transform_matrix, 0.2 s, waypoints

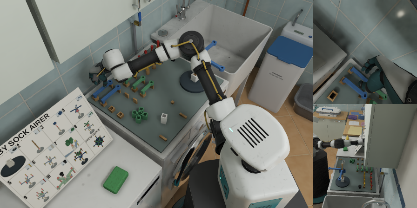R 516 -580 991, -3 -3 -100, 78 -63 0, 30, tips 15 24 125, 24 69 125, 6 69 125, -10 40 66, -21 39 60. Base. Camera 366 286 1901, -8 -61 -79, -99 14 0
matrix: 0.631 0.775 -0.029 0.516 0.775 -0.632 -0.030 -0.580 -0.041 -0.003 -0.999 0.991; gripper: 0.030; thumb: 0.015 0.024 0.125; index: 0.024 0.069 0.125; middle: 0.006 0.069 0.125; ring: -0.010 0.040 0.066; little: -0.021 0.039 0.060
base: 0.000 0.000 0.000

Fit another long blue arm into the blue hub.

matrix: 0.697 0.717 -0.005 0.533 0.717 -0.697 -0.001 -0.608 -0.004 -0.003 -1.000 0.966; thumb: 0.015 0.024 0.124; index: 0.024 0.070 0.125; middle: 0.006 0.070 0.125
base: 0.000 0.000 0.001
